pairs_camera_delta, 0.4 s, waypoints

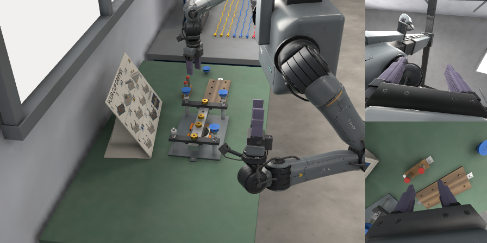R 53 -246 2248, 4 83 56, 58 -48 66, 54. L 206 -37 1306, 4 -96 -28, -14 27 -95, 94. Base. Camera 1191, -4 -83 -56

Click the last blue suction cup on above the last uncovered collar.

R: position x=+48 y=-41 z=+132 rotation rx=-0.2 ry=-5.2 rz=-3.6 | L: position x=+0 y=+0 z=+0 | base forward=+0 left=+0 turn_left=+0.0
